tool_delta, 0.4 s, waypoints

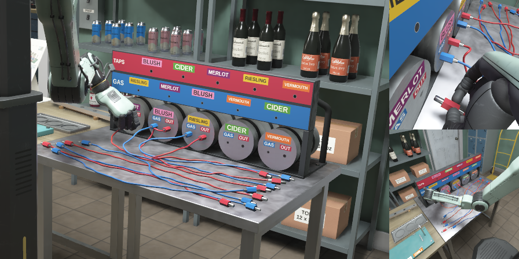R -205 518 1916, 13 91 38, 80 14 -59, 2, tips 23 40 129, 25 68 131, 8 54 76, -13 52 67. Base. Camera 558, 2 25 97, 100 -7 0

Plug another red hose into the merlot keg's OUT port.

R504500498502498496498t503515493i503485491m500499501r500500500
